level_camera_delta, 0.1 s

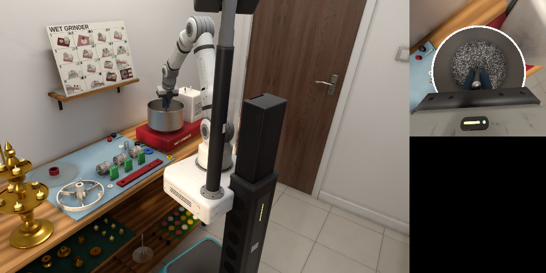R -180 614 1545, -14 95 27, 90 1 43, 14. Base. Camera 1611, 3 46 89, 100 -6 0

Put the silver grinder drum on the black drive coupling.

R501497499500500500486
